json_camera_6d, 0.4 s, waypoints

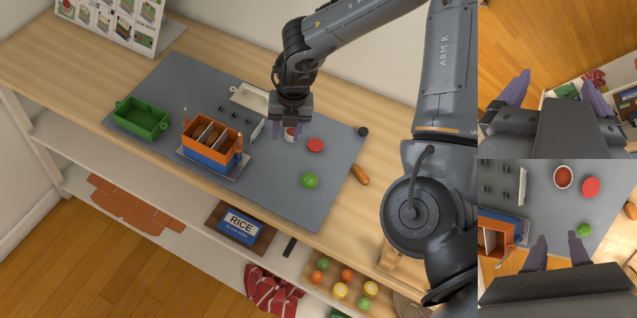R 111 -62 1022, -2 56 83, 100 6 -2, 38. L -39 535 727, -2 57 82, -32 -78 53, 94. Base. Camera 1794, 2 -57 -82
{"right": {"position": [0.111, -0.062, 1.022], "rotation": [0.065, -0.823, 0.564, 0.998, 0.063, -0.023], "gripper": 0.038}, "left": {"position": [-0.039, 0.535, 0.727], "rotation": [-0.948, 0.248, -0.199, -0.317, -0.784, 0.534], "gripper": 0.094}, "base": [0.000, 0.000, 0.000]}

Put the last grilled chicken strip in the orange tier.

{"right": {"position": [0.244, -0.014, 1.056], "rotation": [-0.287, -0.790, 0.542, 0.958, -0.221, 0.185], "gripper": 0.038}, "left": {"position": [-0.039, 0.534, 0.727], "rotation": [-0.948, 0.248, -0.200, -0.318, -0.783, 0.534], "gripper": 0.094}, "base": [0.000, 0.000, 0.000]}
